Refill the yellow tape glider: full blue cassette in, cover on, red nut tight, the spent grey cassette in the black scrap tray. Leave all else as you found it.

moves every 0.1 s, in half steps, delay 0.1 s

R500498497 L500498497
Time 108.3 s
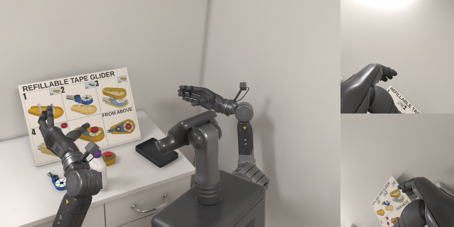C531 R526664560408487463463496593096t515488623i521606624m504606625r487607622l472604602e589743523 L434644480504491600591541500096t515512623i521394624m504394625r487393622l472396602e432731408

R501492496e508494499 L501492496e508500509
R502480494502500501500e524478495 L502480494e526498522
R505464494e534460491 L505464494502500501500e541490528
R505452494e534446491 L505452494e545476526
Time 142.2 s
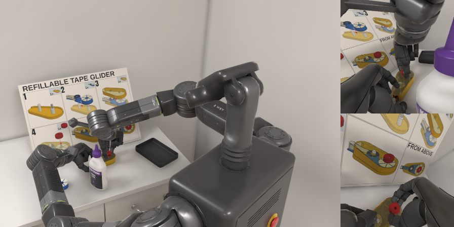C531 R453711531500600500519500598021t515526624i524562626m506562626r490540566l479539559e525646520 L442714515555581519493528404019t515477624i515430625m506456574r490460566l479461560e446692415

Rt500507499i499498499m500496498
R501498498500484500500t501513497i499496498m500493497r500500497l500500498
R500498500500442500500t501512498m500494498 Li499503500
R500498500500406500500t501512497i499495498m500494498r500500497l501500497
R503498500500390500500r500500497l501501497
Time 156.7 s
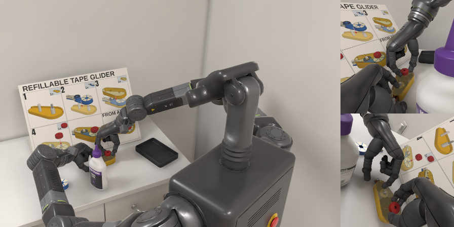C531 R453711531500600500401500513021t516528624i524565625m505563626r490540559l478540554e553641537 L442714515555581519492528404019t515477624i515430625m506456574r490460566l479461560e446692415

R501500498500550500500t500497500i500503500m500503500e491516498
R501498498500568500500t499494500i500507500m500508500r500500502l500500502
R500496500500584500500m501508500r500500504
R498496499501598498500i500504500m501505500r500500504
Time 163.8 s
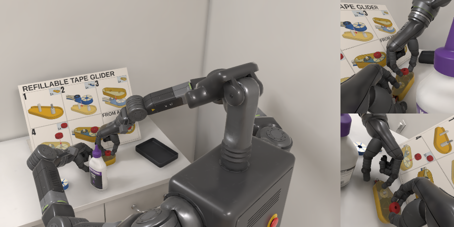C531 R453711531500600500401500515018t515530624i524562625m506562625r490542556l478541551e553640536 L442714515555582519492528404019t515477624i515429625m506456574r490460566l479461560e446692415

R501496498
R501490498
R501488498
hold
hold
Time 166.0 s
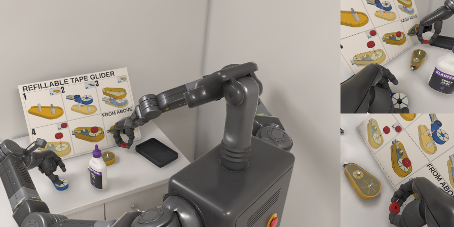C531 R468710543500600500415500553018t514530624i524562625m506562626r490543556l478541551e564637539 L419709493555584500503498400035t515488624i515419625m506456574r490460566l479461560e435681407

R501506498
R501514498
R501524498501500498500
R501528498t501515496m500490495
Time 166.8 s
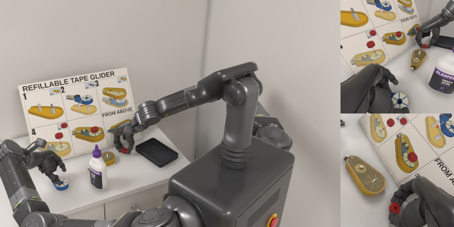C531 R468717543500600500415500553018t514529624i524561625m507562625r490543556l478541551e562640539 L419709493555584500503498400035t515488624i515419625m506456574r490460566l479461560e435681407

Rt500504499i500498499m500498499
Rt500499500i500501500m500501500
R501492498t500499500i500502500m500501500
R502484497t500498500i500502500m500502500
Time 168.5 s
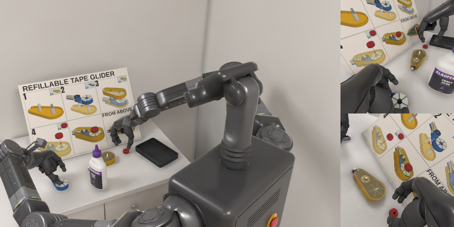C531 R467705537500600500415500553035t515522624i524572625m506572625r490539565l479540558e563634538 L419709493555584500503498400035t515488624i515419625m506456574r490460566l479461560e435681407

Rt500475501i494525501m499474469r500501501
Rt500471498i493527497m500476460
Rt500479497i494518496m501489468
Rt500489497m501497482
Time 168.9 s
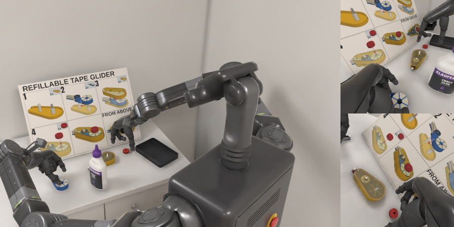C531 R467705537500600500415500553058t515499626i519597627m505546596r490540566l478539559e563634538 L419709493555584500503498400035t515488624i515419625m506456574r490460566l479461560e435681407

Rm500499492
Rm500500494
hold
hold
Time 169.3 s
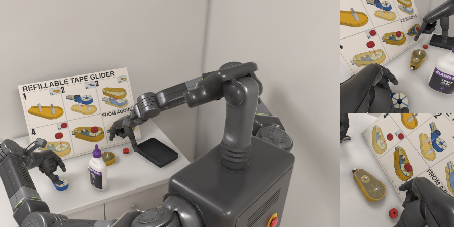C531 R467705537500600500415500553071t515488623i516605624m506543576r490540566l478539559e563634539 L419709493555584500503498400035t515488624i515419625m506456574r490460566l479461560e435681407

R501498498
hold
R498498496499500502500t500509501i499496501
R489496492491502506500t500514501i499491501
R476494485484506511500t500516501i500488501
R462496477474512518500t500513500i500491499
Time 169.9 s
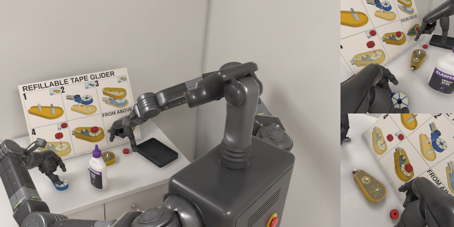C531 R466705536499600498416500554061t515495624i515599626m506543574r490540566l478539559e563635539 L419709493555584500503498400035t515488624i515419625m506456574r490460566l479461560e435681407

R450500470468516523500t500507500e483526500
R444506468467518528500t500504500i500494499e478532499
R447508468470516527500t500506500i500497500m500500499e481532498
R462510474474512521500t500501500m500500499e486534499
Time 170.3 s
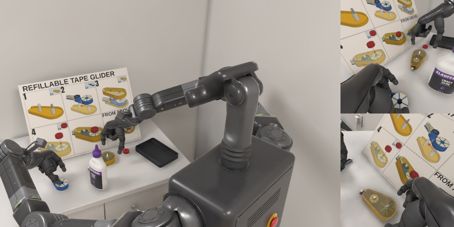C531 R454706529480595476423500563043t515508624i515588625m506543574r490540566l478539559e559642538 L419710493555584500503498400035t515488624i515419625m506456574r490460566l479461560e435681407

R475506484484508515500i500498500m501500500
R490504490m500500501
R498498496498502503500i500499500
hold
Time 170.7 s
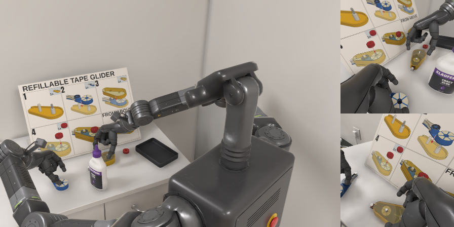C531 R449707526471590468426500567041t515509624i515585625m507543574r490540566l478539559e558645538 L419709493555584500503498400035t515488624i515419625m506456574r490460566l479461560e435681407

hold
R501510498501502498500 L500508497
R501522498 L498518496503500500500
R500532497500502500500 L498526496
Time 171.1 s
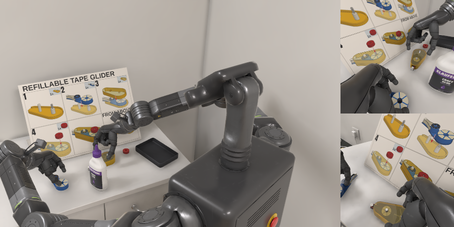C531 R449709526470590468427500568041t515509624i515585625m506544575r490540566l478539559e557645538 L419711493554584500503498400035t515488624i515419625m506456574r490460566l479461560e435681407

R500534500502502501500t500503500i500497500 L498528496503500500500t500496500i500503500
R501528498t500505500i500494500 L500522497t500493500i500505500
R501516498 L501514498t500494500
Rt500504500i500495500 Lt500495500i500505500
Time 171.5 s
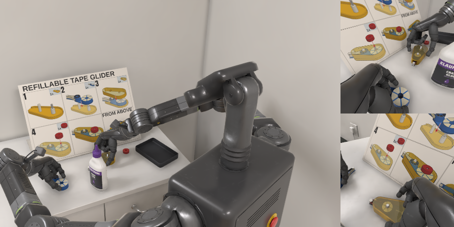C531 R449715526470590468427500569036t515512624i515581625m506544575r490540566l478539559e556649538 L419716493555584501502500400029t515483624i515422625m506456574r490460566l479461560e436684406

R501500498t500504500i500495500 Lt500496500i500505500
Ri500495500 L502498497i500505500
Rt500504500i500495500 Lt500496500i500505500
Rt500504500i500495500 Li501504499
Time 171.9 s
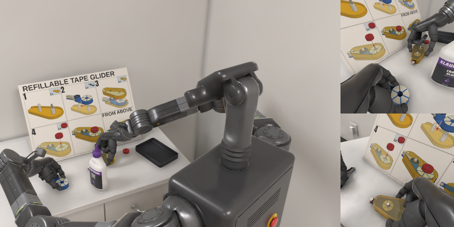C531 R449716526470590468427500569029t515515624i515576625m506544575r490540566l478539559e556650538 L419717493555584501502500400023t515480625i515427626m506456574r490460566l479461560e437684406

Rm500500499 Lt501490498i502511498m500500497r500500498l500500498
Rt501511498i501489498m500500497r500501498l501500498 Lt501483496i502517496r500500497l501500497
Rt501518497i502483496r500500497 Lt501482496i502518496m500500497
R501496498t501518497i502482496m500500497l501501497 L503496500t501481495i502519495m500500497r500500497l501499497
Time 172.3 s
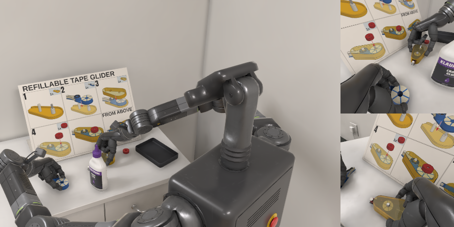C531 R449716526470590469427500569027t515517624i515574625m506544572r490541564l479539558e556650538 L419717493555584501502500400021t515478624i515428625m506456571r490460564l479461557e437684406

R501488498t501520497i502481496m500500497r500500497 L503488500m500500497r500500497
R501478498m500500497r500500497l501500498 L501476498500498500500m500500497l500500498
R503464500m500500497r500500497l500500498 L500468497500484500500m500500497r500500497l500500498
R507452498t501519496m500500497r500500497l500500498 L499468494500470500500
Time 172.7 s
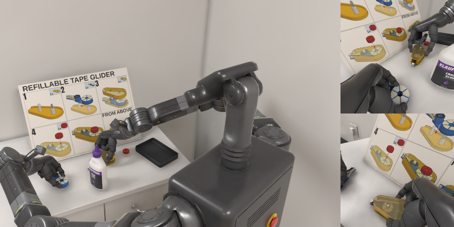C531 R449712526470590468427500569026t515518624i515574625m506544569r490540561l479540555e557648538 L418713493555584503507500400021t515478624i515428625m506456568r490460561l479460555e436684405

R524452491 L500478490500454500500m500500497r500499497l500499498
R549462482500502500500m500500497r500501497l500501498 L500488490500440500500
R585486474e572490514 L502496491500432500500t502482496m500500497r500499498l500499498
R610508467498502499500m500500497l500501498e586502512 L503498492500428500500
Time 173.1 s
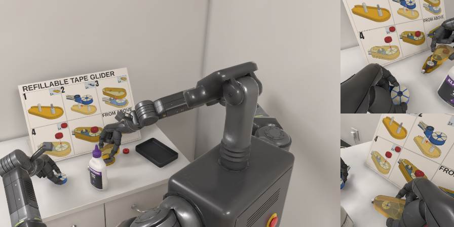C531 R455705524469590469428499569026t515518624i515574625m506544566r490541558l479540553e562645539 L418710492550584521539499408021t515478624i515428625m506456565r490459558l479459553e436690394

R599520472m500501498r499501498l500501498e577510508 L503498492500428500500
R568518479 L504496495502428501500m500499499r499499499l500499499
R534514488 L502500494501430498500
R510504493500500500500m500501499r500502499 L501500496501432498500
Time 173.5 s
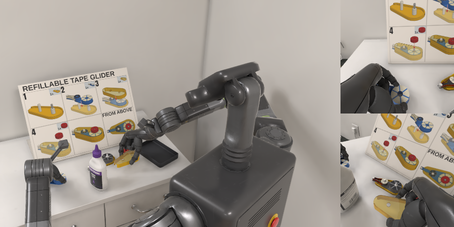C531 R473708519469590469428500570027t515518624i515574625m506545563r490542556l478542551e578646541 L418710492532584543580500440021t516478624i515428625m506456563r490459557l478458551e438697384

R500500497 L501500496500432500500r500498499
L504500495500434500500
L504498495500448500500
L502500497498464499500
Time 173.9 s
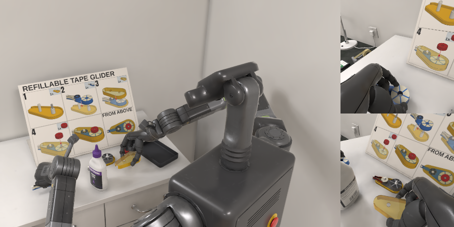C531 R473709519469590469429500570027t515518624i515574625m506545563r490543556l478542551e579647541 L417710491508583555599500486021t516478624i515428625m506455563r490457556l478458551e446704389

L501500498498480499500
hold
hold
hold
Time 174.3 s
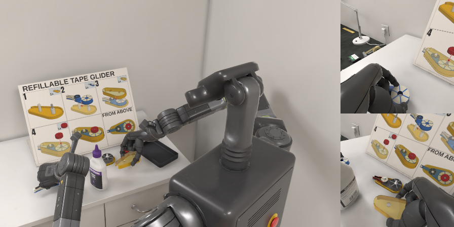C531 R473709519469590469429500570027t515518624i515574625m506545563r490543556l478542551e579646541 L417710491503583555600500494021t516478624i515428625m506455563r490457556l478458551e447705392

hold
hold
hold
L500500497
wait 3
R502506497501502498500 L501504498498502503500
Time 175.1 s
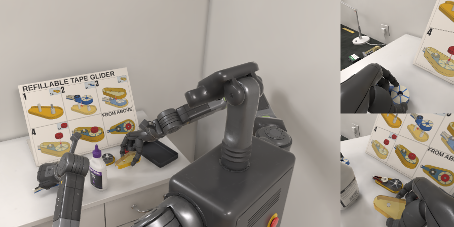C531 R473709519469590469429500570027t515518624i515574625m506545563r490543556l478542551e579646541 L417711491503584555600500494021t516478624i515428625m506455563r490457556l478458551e447705392

R501518496501502496500 L504512498496502505500e496498495
R501530496502502494500 L504520498496502505500
R501534496 L502522497499502504500
R502530497 L502520497
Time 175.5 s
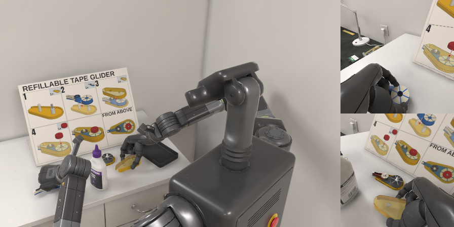C531 R473713519472591470429501571027t515518624i515574625m506545563r490543556l478542551e577648541 L417714491502585553600502493021t516478624i515428625m506455563r490457556l478458551e447705391

R501518498501500498500 L501512498
R501508498 L501504498
Rt501514497i502485497 Lt501486497i502514497
Rt500505499i500495499 Lt500495499i500505499
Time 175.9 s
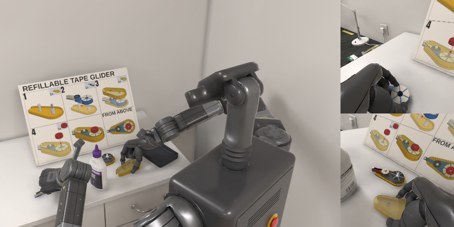C531 R474717519472591471429501571027t515518624i515574625m506545563r490543556l478542551e576650541 L417717491501585553600503492021t516478624i515428625m506455563r490457556l478458551e448706390

Rt500499500i500501500 Lt500501500i500499500
R500500497498498499500t500499500 L501496498t500501500i500499500
R501498498t500499500i500502500 L501492498t499502500i500498500
R500486500500500500500t500499500i500503500 L500478500t499502500i500498500
R497470500t500498500i500504500 L498462499500504500500t500506500i500495500m500500502r500501501l500501501
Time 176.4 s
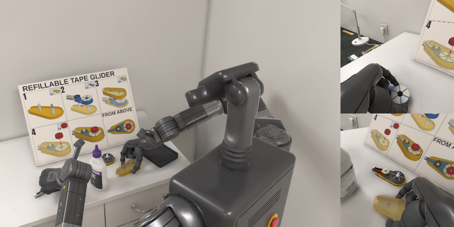C531 R474717518473591470429502570031t515515624i515575625m506545563r490543556l478542551e576650541 L417716491501585553600503492025t516480624i515426625m506455563r490457556l478458551e448706390

R481450508496500505500t500496500i500505500m500499504r500498504l500499503 L498456499500518500500t500507500i500494500m500501506r500501502l500500503
R463442522493498510500t500497500m500498507 L497464498500534500500r500502506l500501504
R433456542486498515500t500499500m500498508r500498507l501498506e470482497 L494478498501548498500i500497500m500500506r500501504l501502506
R411478556483496520500m500499507r500500504 L493490500502558497500m500500506r500502506
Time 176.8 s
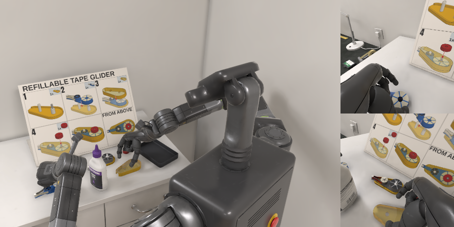C531 R468708522469589466429501570036t515512624i515581625m506544568r490541559l478541554e574646541 L417709491510585552597503476034t515487624i515420625m506456568r490459560l478459554e443701387

R420494550487498518500m500500505r500500504l500500503 L492496501502564497500r500501505l500501502
R445502536490498513500r500500502l500500502 L493498502502568497500l500500502
R474500518494500508500r500500502l500500502 L496496502502566497500
Rr500500502 L496496502502564497500m500500501r500500501
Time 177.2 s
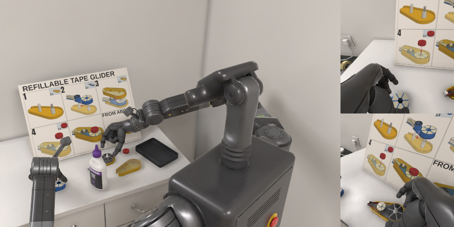C531 R453706531461582457427501568035t515512624i515581625m506543574r490541564l478540558e566647540 L416708492534584542576501435035t515488624i515419625m506456574r490460565l478460558e437695384

L496496505502566497500
Rr500499501 L496496505502566497500l501501501
Rr500499501 L498496506500564497500
Rl500500501 L498496506500558497500
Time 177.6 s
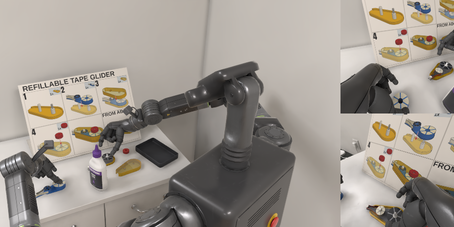C531 R453706531460581457427500569035t515512624i515581625m506543574r490541565l478539559e566647540 L416708492550583525544500410035t515488624i515419625m506456574r490460566l478460559e435689390

R501498498 L501496506501546498500
L502498501500532500500
L501498498500516500500
hold
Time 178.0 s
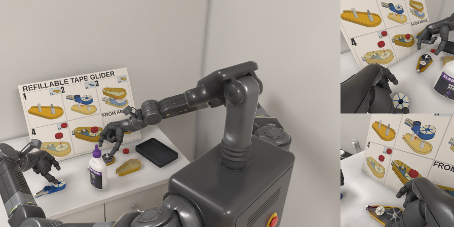C531 R453707531460581457427500569035t515512624i515581625m506543574r490540566l478539560e566648540 L416708493557582507512500401035t515488624i515419625m506456574r490460566l479461560e434681403

hold
hold
R501510498 L501508498
R501522498 L503520500
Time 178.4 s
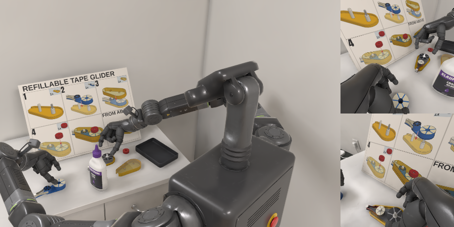C531 R453707531460581457427500569035t515512624i515581625m506543574r490540566l478539560e566648540 L416708492557582505509500400035t515488624i515419625m506456574r490460566l479461560e434681404

R502534497 L504534501
R502538497502502501500t500503500i500497500 L503538500t500497500i500503500
R501532498t500505500i500495500 L501530498t500495500i500505500
R501516498i500495500 L501516498i500505500
